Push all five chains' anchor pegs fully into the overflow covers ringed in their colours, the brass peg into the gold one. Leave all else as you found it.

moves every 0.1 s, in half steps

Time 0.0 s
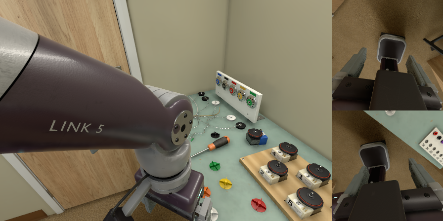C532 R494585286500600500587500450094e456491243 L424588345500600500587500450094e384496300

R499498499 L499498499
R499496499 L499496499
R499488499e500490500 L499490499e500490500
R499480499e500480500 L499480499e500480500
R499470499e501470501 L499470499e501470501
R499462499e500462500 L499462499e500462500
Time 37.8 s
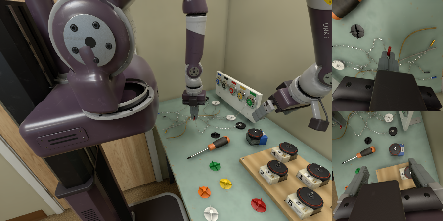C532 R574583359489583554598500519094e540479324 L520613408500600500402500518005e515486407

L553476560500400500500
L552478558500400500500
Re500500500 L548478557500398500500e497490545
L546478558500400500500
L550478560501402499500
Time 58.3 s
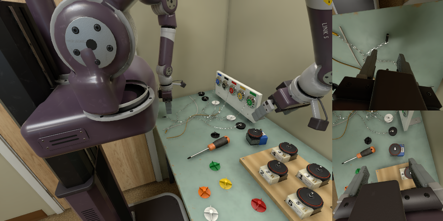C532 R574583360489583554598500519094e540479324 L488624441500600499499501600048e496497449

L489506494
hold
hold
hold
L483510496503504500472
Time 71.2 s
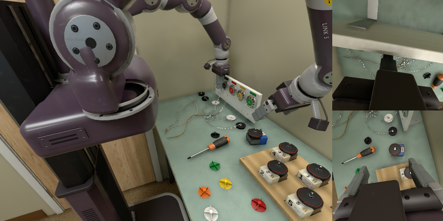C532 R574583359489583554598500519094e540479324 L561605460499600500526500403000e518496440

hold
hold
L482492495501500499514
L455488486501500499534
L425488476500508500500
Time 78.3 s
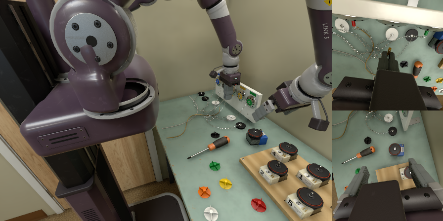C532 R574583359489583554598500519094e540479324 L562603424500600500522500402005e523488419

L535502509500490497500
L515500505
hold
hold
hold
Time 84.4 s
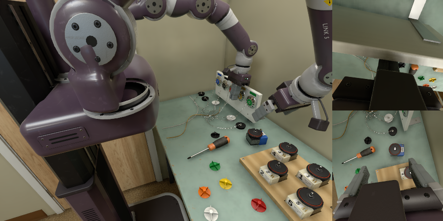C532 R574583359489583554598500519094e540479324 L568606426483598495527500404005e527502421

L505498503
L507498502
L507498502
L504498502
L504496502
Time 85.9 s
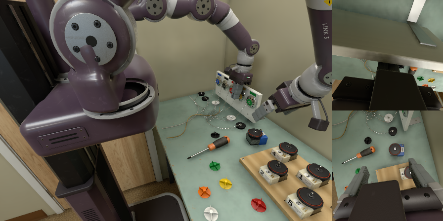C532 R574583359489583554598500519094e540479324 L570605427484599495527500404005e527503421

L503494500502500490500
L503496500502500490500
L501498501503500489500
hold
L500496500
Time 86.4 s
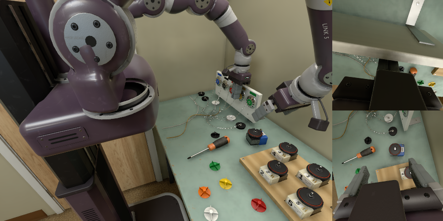C532 R574583359489583554598500519094e540479324 L571605427492600498527500404005e526499420

hold
hold
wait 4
L500498500500500497490
hold
hold
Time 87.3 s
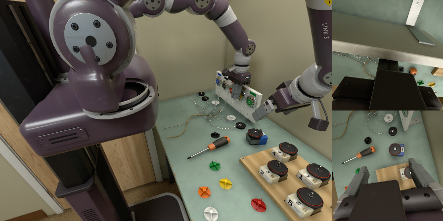C532 R574583359489583554598500519094e540479324 L571605427492600498527500404005e526498420

L501498501
L504496502
L508496503
L511498503
L515498505
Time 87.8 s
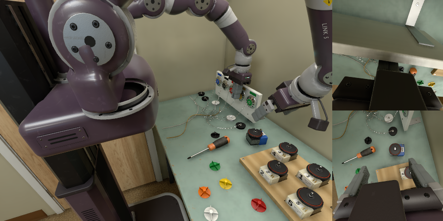C532 R574582359489583554598500519094e540479324 L571605427491600497527500404005e526500421

L517496504
L518496505
hold
hold
L504496502
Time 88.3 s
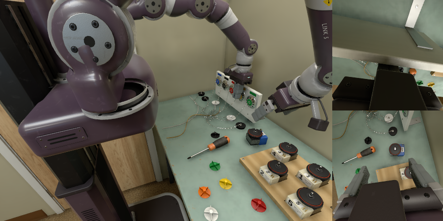C532 R574582359489583554598500519094e540479324 L572605427491600497527500404005e526502421

L500496500
hold
hold
hold
L500496500500500497517
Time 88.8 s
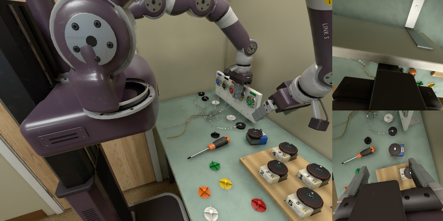C532 R574583359489583554598500519094e540479324 L573605427492600498527500404006e526500421

hold
hold
hold
L493496498500500500507
L473492494502500496500
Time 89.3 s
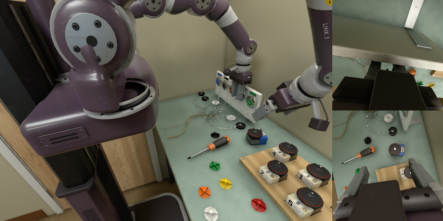C532 R574583359489583554598500519094e540479324 L572604427493600498527500404029e526499421

L450488489502500493519
L423478480503500492500
L406470476503500492530
L398464473
L398462473500500500517
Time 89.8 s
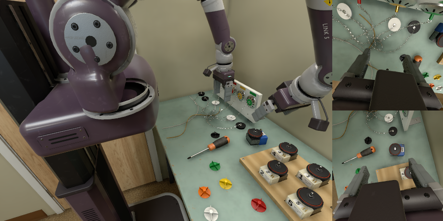C532 R574583359489583554598500519094e540479324 L553599422500600500527500404078e519479418

L415468477500500500500
L437476484
L466486492
L487496498
hold
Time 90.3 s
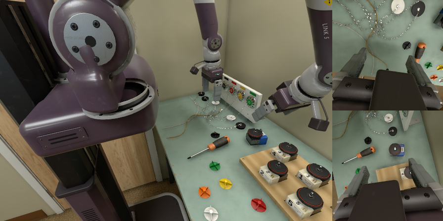C532 R574583359489583554598500519094e540479324 L539593418501600500527500404094e514470415

hold
hold
hold
hold
hold
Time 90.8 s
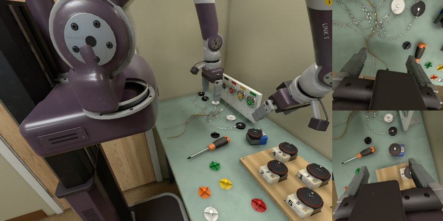C532 R574583359489583554598500519094e540479324 L539594418500600500527500404094e514470416

hold
hold
hold
hold
hold
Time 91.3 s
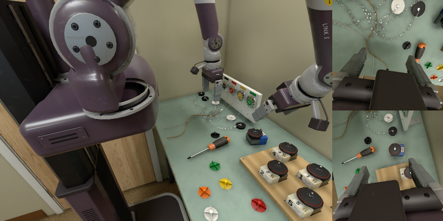C532 R574583359489583554598500519094e540479324 L540594418500600500527500404094e514471416

done
